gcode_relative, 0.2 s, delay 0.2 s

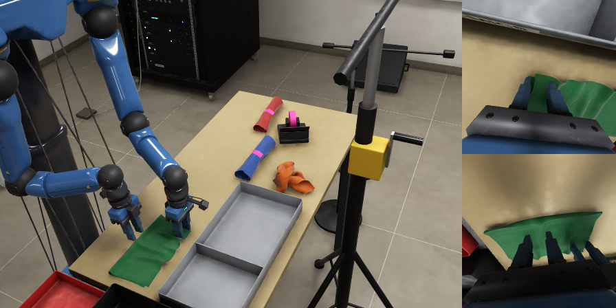R 372 -145 67, 18 0 -98, 1 100 0, 28. L 473 -31 14, 0 -2 -100, 0 -100 2, 33. Base. Camera 1189 -912 1165, -40 69 -60, 89 46 -6

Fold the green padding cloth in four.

T2 G91 G1 X0.0 Y0.0 Z0.0 A0.0 B0.0 C0.0 S28.3
